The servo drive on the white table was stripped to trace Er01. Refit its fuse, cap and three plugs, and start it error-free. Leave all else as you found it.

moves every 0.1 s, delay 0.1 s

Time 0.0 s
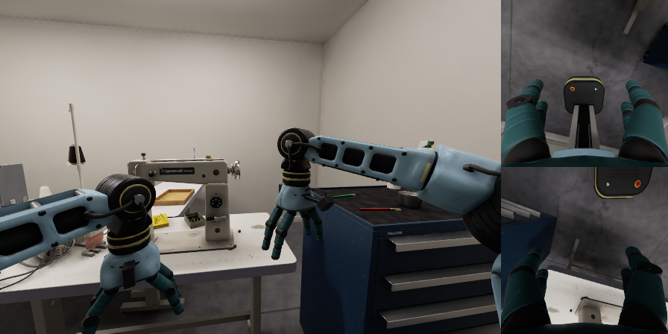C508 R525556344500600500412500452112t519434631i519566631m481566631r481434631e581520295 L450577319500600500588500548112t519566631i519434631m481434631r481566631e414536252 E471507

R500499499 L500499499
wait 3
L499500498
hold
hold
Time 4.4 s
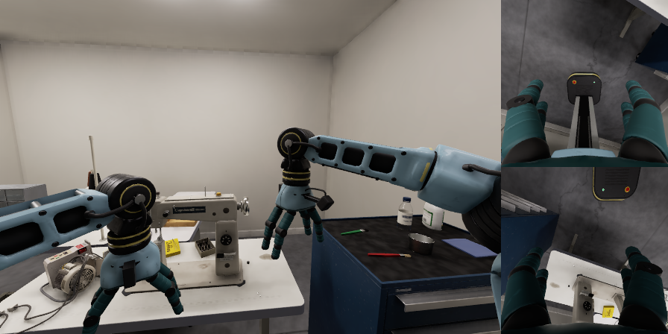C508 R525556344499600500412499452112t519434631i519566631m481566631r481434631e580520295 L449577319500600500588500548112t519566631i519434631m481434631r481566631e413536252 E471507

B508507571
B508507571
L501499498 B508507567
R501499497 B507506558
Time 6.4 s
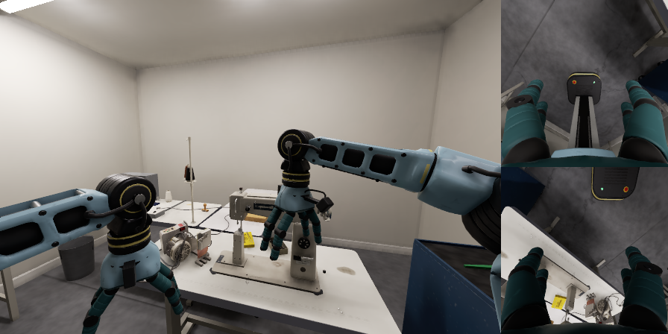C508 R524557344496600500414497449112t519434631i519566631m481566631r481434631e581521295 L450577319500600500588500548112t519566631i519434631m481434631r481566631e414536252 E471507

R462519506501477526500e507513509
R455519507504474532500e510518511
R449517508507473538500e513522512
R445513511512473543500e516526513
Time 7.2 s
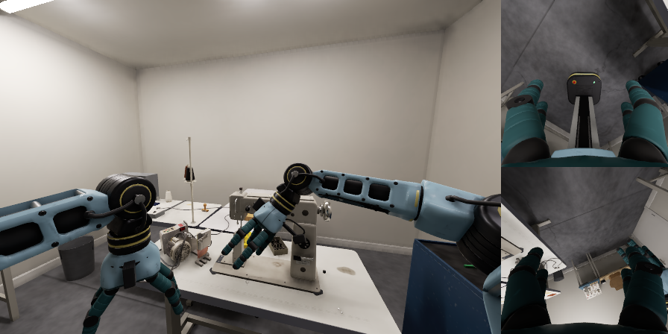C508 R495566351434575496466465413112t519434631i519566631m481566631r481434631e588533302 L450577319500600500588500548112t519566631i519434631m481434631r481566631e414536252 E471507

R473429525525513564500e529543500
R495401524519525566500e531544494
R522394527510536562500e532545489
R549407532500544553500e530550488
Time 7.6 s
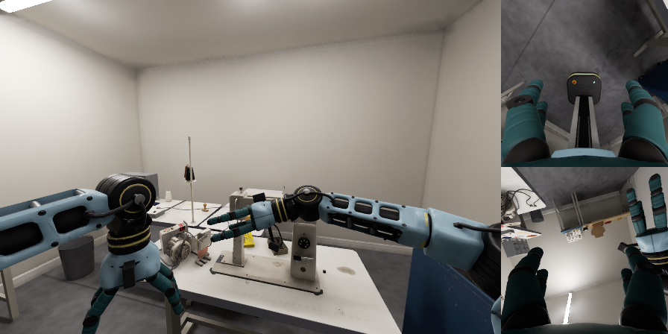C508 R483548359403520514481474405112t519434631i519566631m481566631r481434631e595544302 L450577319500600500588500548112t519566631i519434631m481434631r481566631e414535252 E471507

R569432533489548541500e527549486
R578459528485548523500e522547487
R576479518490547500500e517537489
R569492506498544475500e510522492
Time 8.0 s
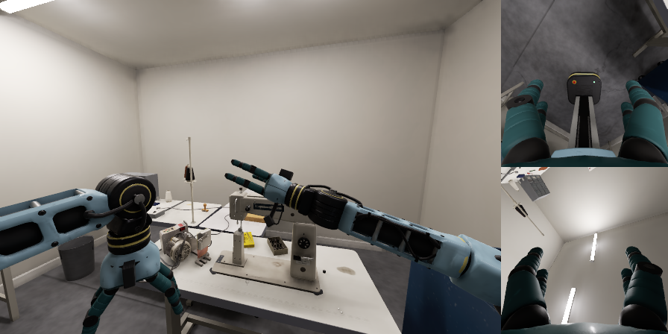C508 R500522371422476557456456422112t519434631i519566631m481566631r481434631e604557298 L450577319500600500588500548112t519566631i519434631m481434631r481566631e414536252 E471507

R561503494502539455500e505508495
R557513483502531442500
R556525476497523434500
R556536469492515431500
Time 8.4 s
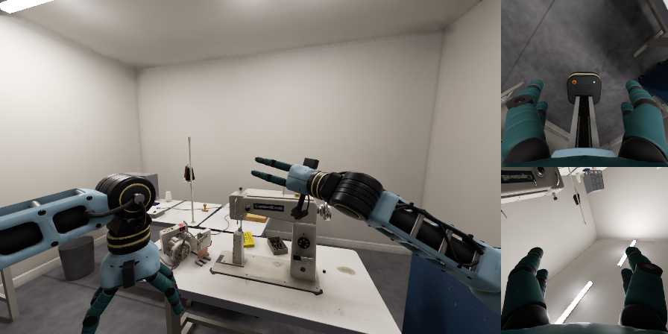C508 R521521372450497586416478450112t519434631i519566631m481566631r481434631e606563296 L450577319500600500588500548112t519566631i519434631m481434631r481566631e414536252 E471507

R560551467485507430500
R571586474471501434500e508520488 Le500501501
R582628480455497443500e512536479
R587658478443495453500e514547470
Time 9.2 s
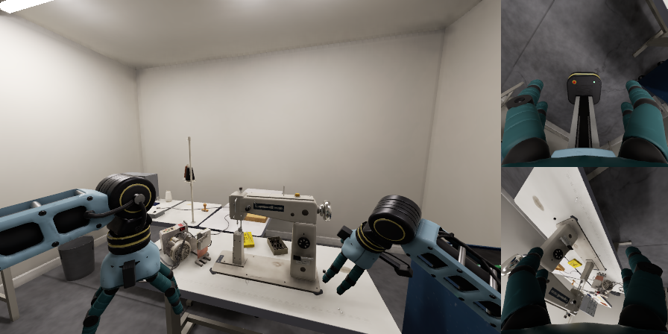C508 R565586356495586551436536432112t519434631i519566631m481566631r481434631e612582283 L450577319500600500588500548112t519566631i519434631m481434631r481566631e414536252 E471507

R542598458464504497500
R534580464472506499500
R525560470480506499500
R516540478487504500500
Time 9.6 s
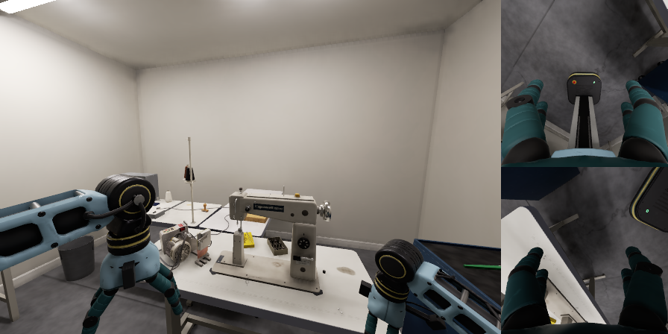C508 R580619342499599511437509423112t519434631i519566631m481566631r481434631e613591272 L449577319500600500588500548112t519566631i519434631m481434631r481566631e413536252 E471507

hold
R503509493
hold
hold
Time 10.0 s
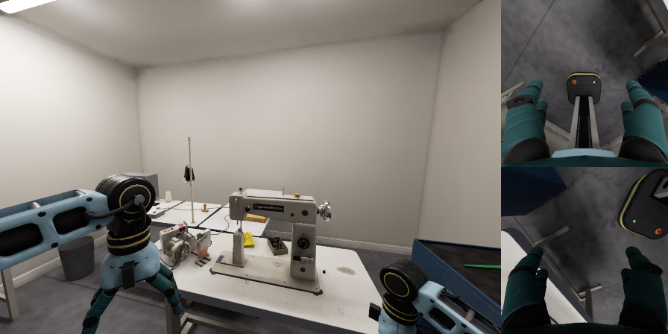C508 R584629337499600500434500425112t519434631i519566631m481566631r481434631e613593268 L449577319500600500588500548112t519566631i519434631m481434631r481566631e413536252 E471507

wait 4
R499498498
hold
hold
hold
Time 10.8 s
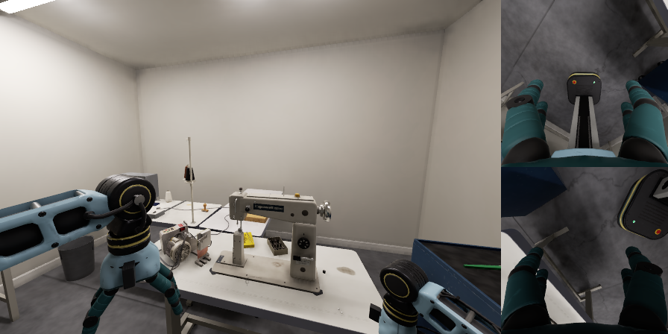C508 R584629336500600500434500425112t519434631i519566631m481566631r481434631e613594268 L450577319500600500588500548112t519566631i519434631m481434631r481566631e414536252 E471507

R500506498t500504500i500495500m500495500r500505500 L483500483
R500513498500501499500t500512500i500488500m500488500r500512500 L467500468
R500519498t500512500i500488500m500488500r500512500 L452499454
R500521497t500511500i500489500m500489500r500511500 L446499448
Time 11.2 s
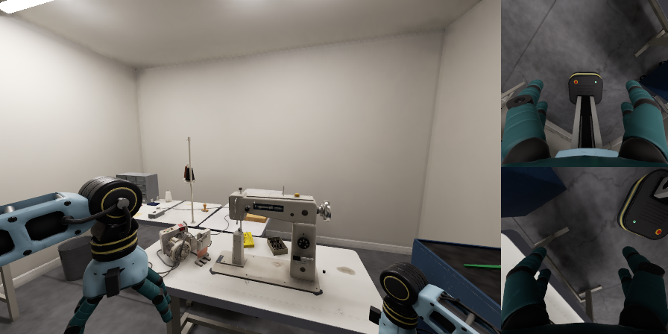C508 R583632336500600500434500425101t519442632i519559632m481559632r481441632e612594267 L444577314500600500588500548112t519566631i519434631m481434631r481566631e409536249 E471507

R500523498t500511500i500489500m500489500r500511500 L444499446e454504447
R501523498t500511496i500489498m500489498r500511498 L448500449
R501517499t500511491i500489493m500489493r500511493 L462500461
Rt500515484i500488487m500488487r500512487 L477500476
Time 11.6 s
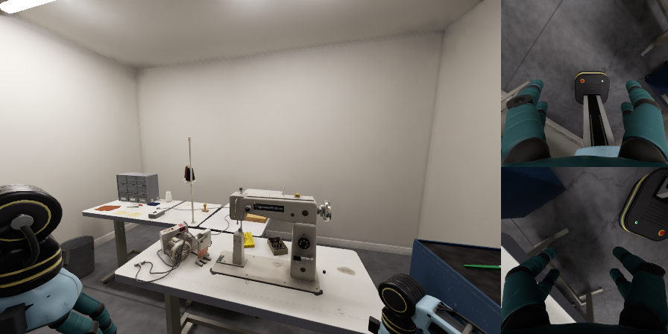C508 R584639336500600500434500425074t519456630i519546631m481546631r481454631e613595266 L428577299500600501588499548112t519566631i519434631m481434631r481566631e394537234 E471507

Rt500515484i500484483m500484483r500516483
Rt500512487i500487485m500487485r500513485
Rt500509492i500490489m500490489r500510489
Rt500507496i500492493m500492493r500508493
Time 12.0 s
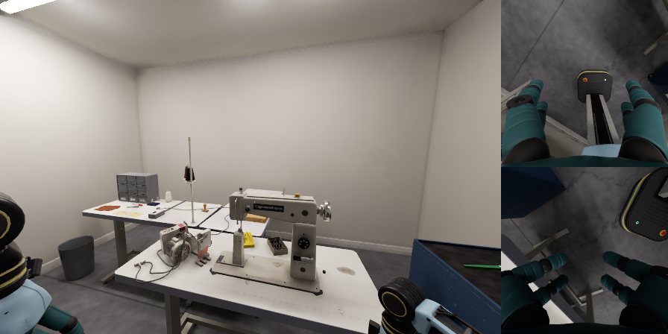C508 R584641336500600500434500425040t519473612i519529614m481529614r481471614e613595266 L424577295500600500588500548112t519566631i519434631m481434631r481566631e390538228 E471507

Rt500503498i500493496m500493496r500507496
Rt500503499i500497498m500497498r500503498
Rt500501500 L499499498
Rt500502499i500497498m500497498r500503498
Rt500500501i500499500m500499500r500501500 L499499497
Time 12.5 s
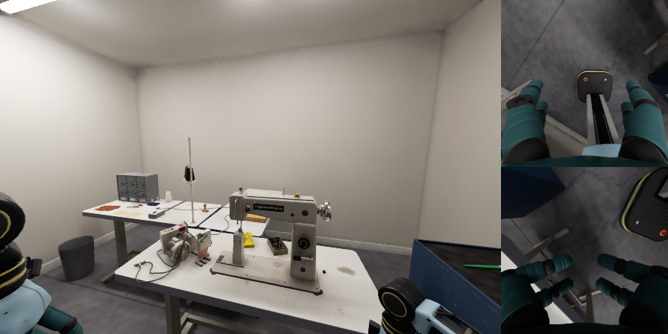C508 R584640336500600500434500425028t519479609i519523609m481523609r481477609e613595266 L424577295500600500588500548112t519566631i519434631m481434631r481566631e391538228 E471507

Rt500502499i500497499m500497499r500503499
Rt500500501i500500501m500500501r500500501
hold
hold
B502499500
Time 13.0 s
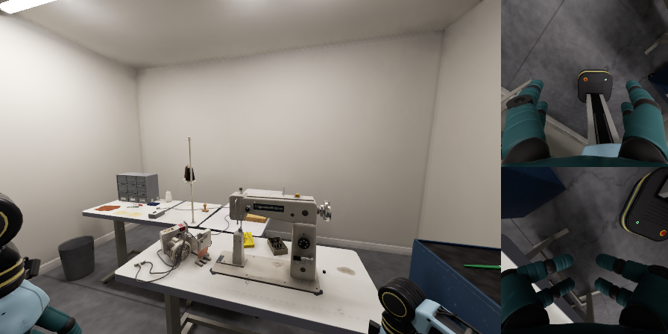C508 R584640336500600500434500425026t519479609i519521609m481521609r481479609e613595266 L424577295500600500588500548112t519566631i519434631m481434631r481566631e390538228 E471507

B506494500
B513488500
B520481500
B527475500
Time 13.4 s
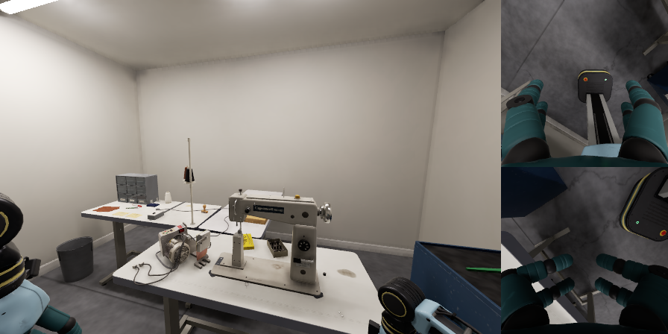C507 R584640337501600500434501425026t519479609i519521609m481521609r481479609e613595266 L424577295500600500588500548112t519566631i519434631m481434631r481566631e390538228 E471507

B533469500
B538465500
B543460499
B547456499
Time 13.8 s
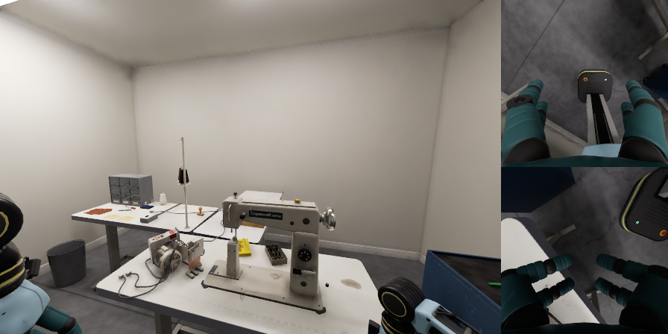C508 R584640336501600500434500425026t519479609i519521609m481521609r481479609e612595264 L424577295500600500588500548112t519566631i519434631m481434631r481566631e390538225 E471507

B550453500
B552452500
B553451500
B553450499
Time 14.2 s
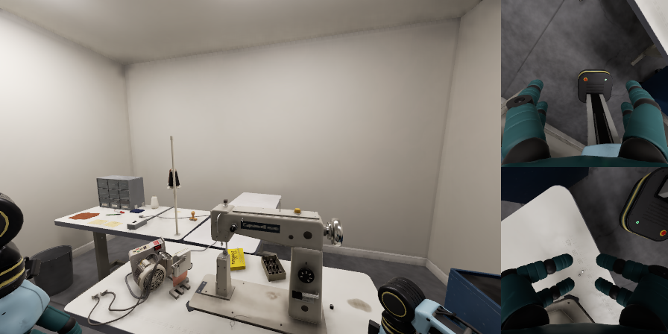C508 R584641336500600500434500425026t519479609i519521609m481521609r481479609e612595262 L424577295500600500588500548112t519566631i519434631m481434631r481566631e389538224 E471507

B553451499
B551453499
B548455500
B545458500
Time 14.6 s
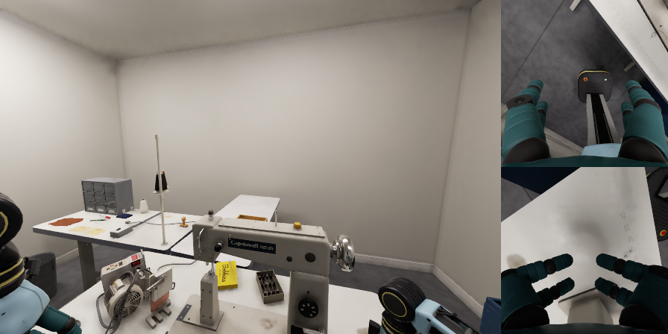C508 R584641336500600500434500425026t519479609i519521609m481521609r481479609e612595262 L424577294500600500588500548112t519566631i519434631m481434631r481566631e389538224 E471507

B541462500
B535468500
B529473500
R499498497 B523479500
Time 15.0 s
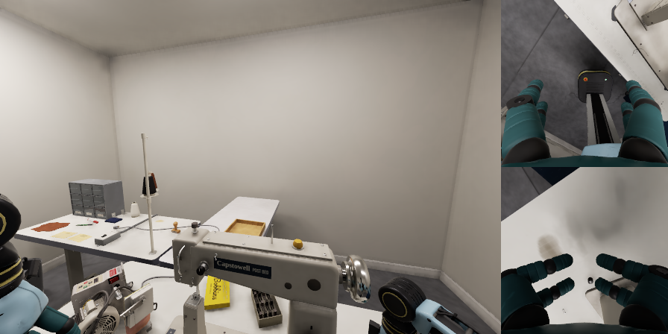C508 R584641335500600500434500425026t519479609i519521609m481521609r481479609e612595263 L424577294500600499588500548112t519566631i519434631m481434631r481566631e389538224 E471507

L499499497 B516485500
B509491500
hold
hold
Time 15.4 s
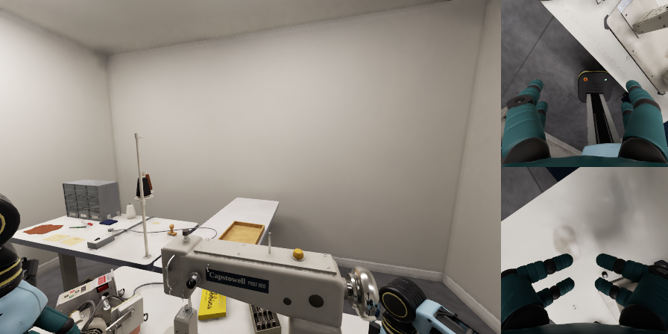C508 R584641335500600500434500425026t519479609i519521609m481521609r481479609e613595264 L424577294500600500588500548112t519566631i519434631m481434631r481566631e390538226 E471507

hold
hold
hold
hold
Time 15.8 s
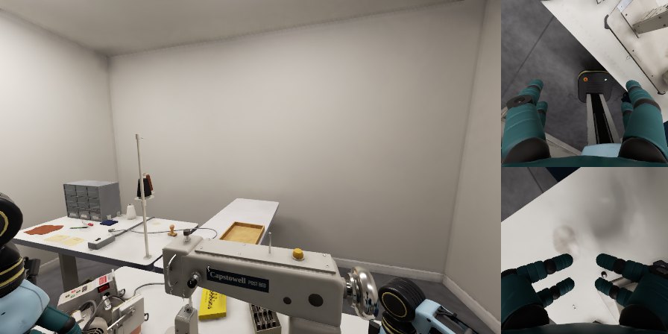C508 R584640336501600500434500425026t519479609i519521609m481521609r481479609e613595266 L424577295500600500588500548112t519566631i519434631m481434631r481566631e390538228 E471507

hold
hold
R491515496
R482531494
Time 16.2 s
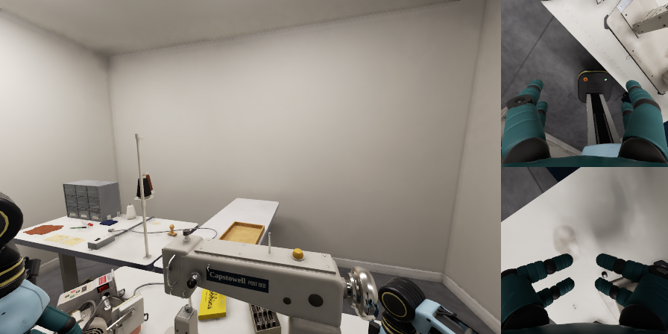C508 R584640336500600500434500425026t519479609i519521609m481521609r481479609e613595266 L424577295500600500588500548112t519566631i519434631m481434631r481566631e390538228 E471507

R471538494
R464534496
R459524498
R459516500
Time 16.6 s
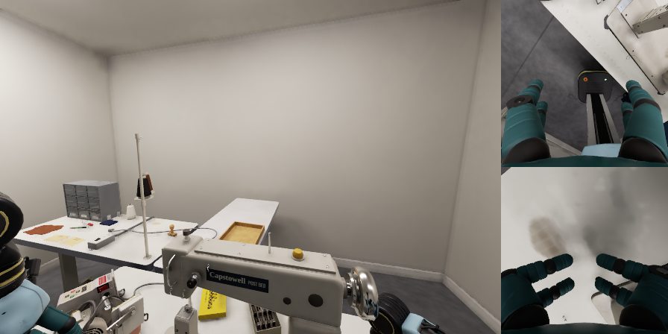C508 R574652335501600500434500425026t519479609i519521609m481521609r481479609e612595269 L424577295500600500588500548112t519566631i519434631m481434631r481566631e390538228 E471507

R470508500
R482503500
hold
hold
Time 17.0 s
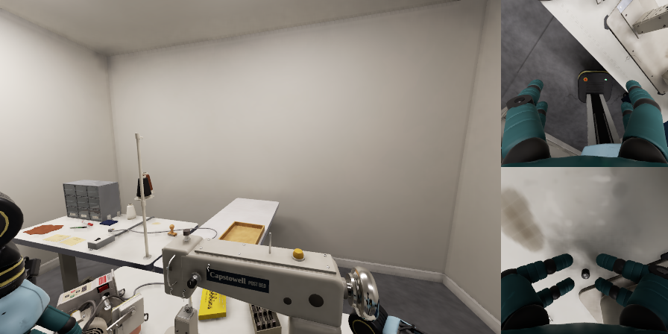C508 R567654335501600500434501425026t519479609i519521609m481521609r481479609e612594274 L424577295500600500588500548112t519566631i519434631m481434631r481566631e391538228 E471507

hold
hold
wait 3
R500504499t500502499i500498499m500498499r500502499
R499509499500500501500t500505497i500493496m500493496r500507496
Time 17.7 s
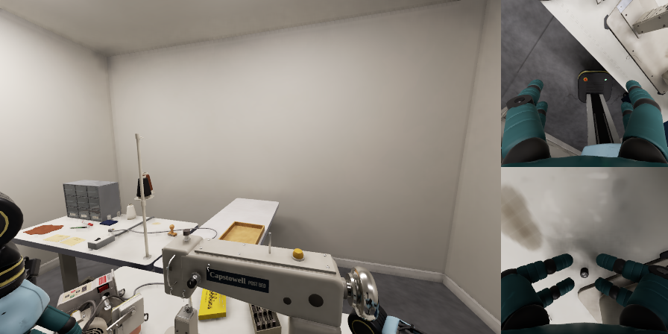C508 R566654335500600500434500425026t519479609i519521609m481521609r481479609e612594274 L424577295500600500588500548112t519566631i519434631m481434631r481566631e390538228 E471507

R499512499t500502499i500497499m500497499r500503499
R499511499t500505497i500492496m500492496r500508496
R500510499t500501501i500499501m500499501r500501501
R500509499t500504499i500495498m500495498r500505498
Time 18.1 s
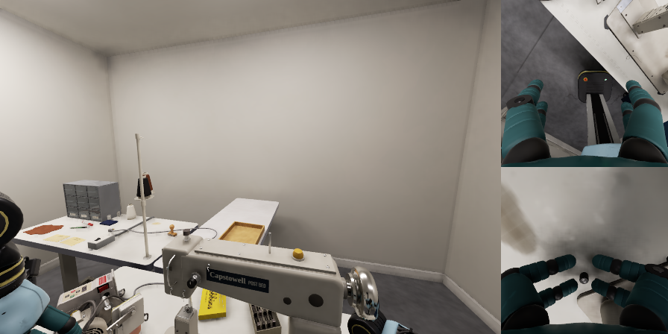C508 R566658335500600500434500425016t519484607i519515606m481515606r481485606e611594274 L424577295500600500588500548112t519566631i519434631m481434631r481566631e390538228 E471507

Rt500498502i500503503m500503503r500497503
hold
Rm500504503r500496503
R500500499
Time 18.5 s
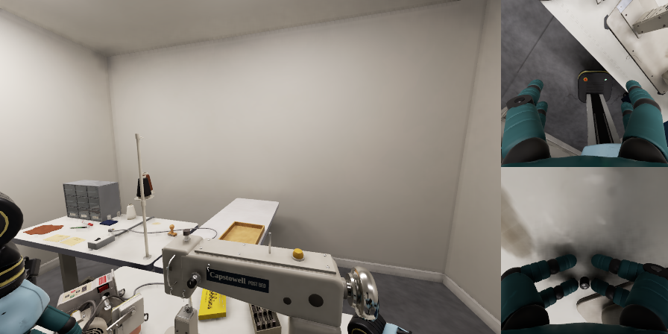C508 R566660335500600500434500425018t519483609i519517609m481517609r481483609e611594274 L424577295500600500588500548112t519566631i519434631m481434631r481566631e390538228 E471507

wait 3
Rt500505500i500495500m500495500r500504500
hold
Rr500505500
Rt500505500i500495500m500495500r500505500
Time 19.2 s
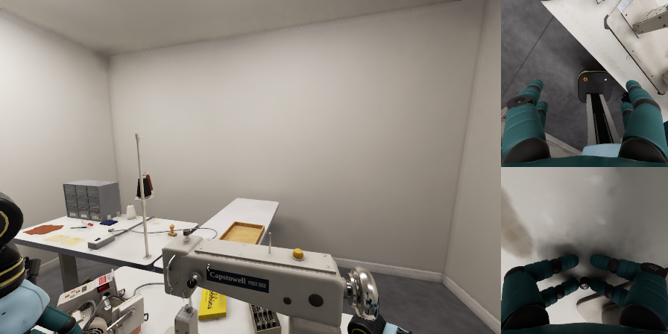C508 R566660335500600500434500425011t519487609i519513609m481514609r481486609e611595274 L424577295500600500588500548112t519566631i519434631m481434631r481566631e390538228 E471507

Ri500495500m500501500r500499500
Rt500505500i500495500m500501500r500499500
Rt500505500i500495500m500501500
Rt500505500i500495500
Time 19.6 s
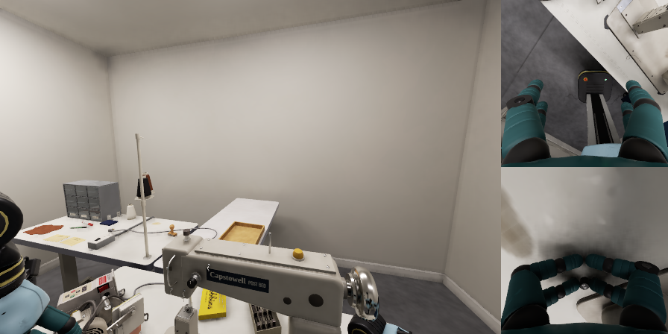C508 R566660335500600500434500425000t519492609i519508609m481514609r481486609e611595274 L424577295500600500588500548112t519566631i519434631m481434631r481566631e390538228 E471507

Rt500500499i500499499m500498499r500502499
Rt500500499i500499498m500497498r500503498
hold
Rt500502499i500497498m500496498r500504498
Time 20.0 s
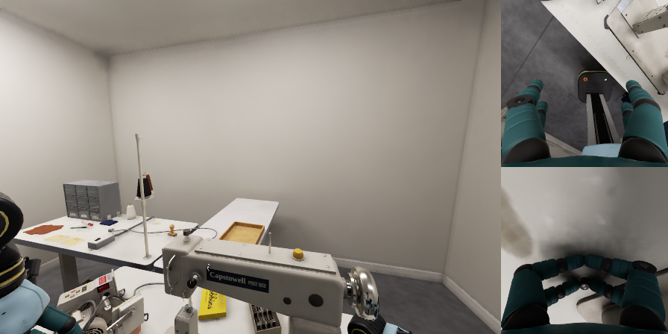C508 R566660335500600500434500425000t519493608i519507608m481513608r481487608e611594274 L424577295500600500588500548112t519566631i519434631m481434631r481566631e390538228 E471507

Rm500496499r500504499
Ri500498499r500503499
Ri500498499r500503499
hold
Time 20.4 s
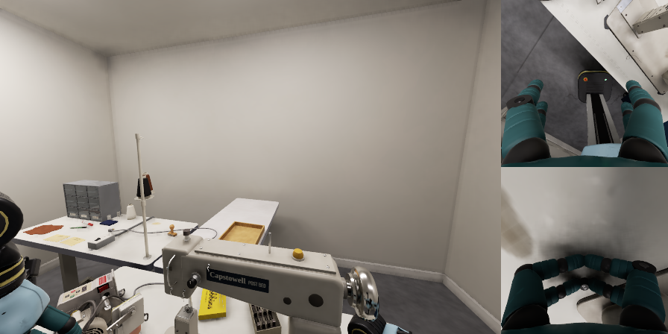C508 R566660335500600500434500425000t519494608i519506608m481512609r481487609e611595274 L424577295500600500588500548112t519566631i519434631m481434631r481566631e390538228 E471507

hold
Rt500501500
Rm500497499r500503499
Ri500499500m500498499
Rt500500499r500502499
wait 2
Ri500499499
Rt500499501i500501500m500498500r500502500
Rt500497501i500503500
Ri500504500
Ri500503500r500503500
Rt500499500
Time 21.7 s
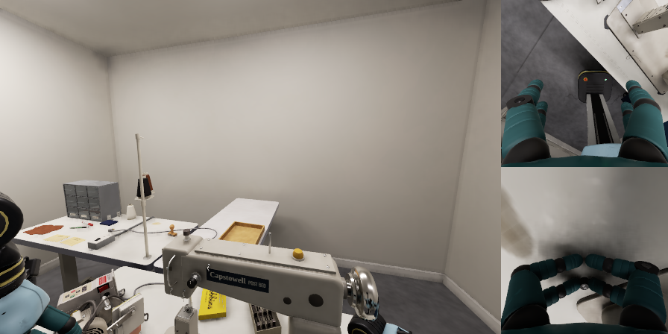C508 R566660336500600500434500425003t519490609i519509609m481512609r481487609e611595274 L424577295500600500588500548112t519566631i519434631m481434631r481566631e390538228 E471507

Rm500497500r500504500
hold
Rm500496499r500504499
R499498499r500505499
R500492499
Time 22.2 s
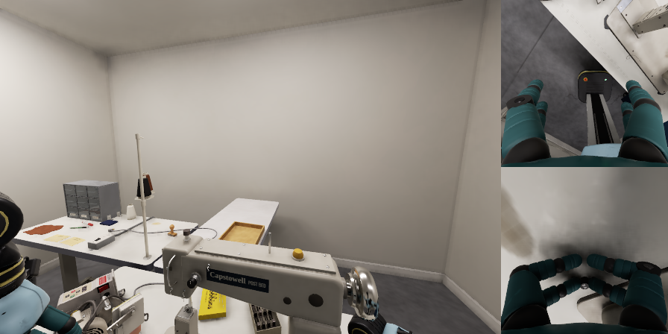C508 R566660336499600500434500425005t519490609i519510609m481512610r481487610e611595274 L424577295500600500588500548112t519566631i519434631m481434631r481566631e390538228 E471507

R505487506500506500500m500495498r500505498
R515483518500516500500r500506497
R523484531500530499500m500494497
R527488542500542499500r500506496e496491524
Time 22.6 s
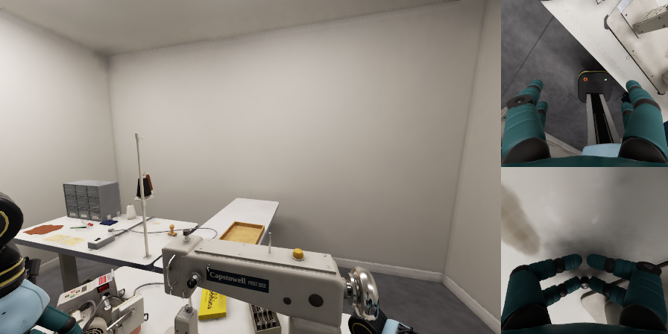C508 R568657337499600500430499429005t519490609i519510609m481512611r481488611e611595274 L424577295500600500588500548112t519566631i519434631m481434631r481566631e390538228 E471507

R524492546500550499500m500494496e494487531
R517495545501554499500m500493496e493483534
R509496541501555499500m500493495r500506495
R503497538501556499500r500507495
